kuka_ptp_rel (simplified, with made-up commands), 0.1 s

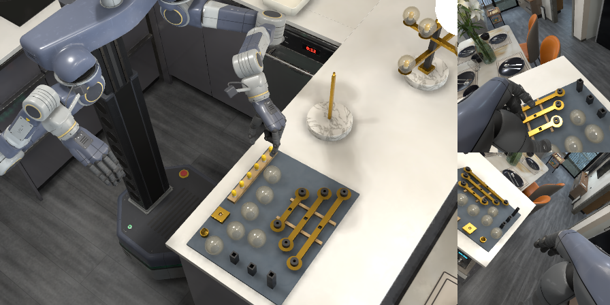R joints 91 86 -36 111 99 -105 12, 342 -369 392, 1 0 -100, 99 15 1, 96, tips 15 -12 123, 21 106 124, 4 106 125, -13 107 122, -28 104 102. L joints 19 86 -67 81 59 -76 67, 597 -18 308, 1 -38 -93, -100 -1 0, 36, tips 15 -12 125, 15 -82 125, 6 -44 74, -10 -40 66, -22 -39 59. Torso joints 703. Base. Camera 1231 -765 1614, -43 41 -80, 76 64 -8

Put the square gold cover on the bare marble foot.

R: PTP_REL {A1 -0.01, A2 -0.03, A3 -0.04, A4 0.07, A5 -0.04, A6 0.03, A7 0.05}
L: PTP_REL {A1 0.07, A2 -2.07, A3 -1.86, A4 2.09, A5 -2.32, A6 0.92, A7 2.31}
L: GRIP(35.8)
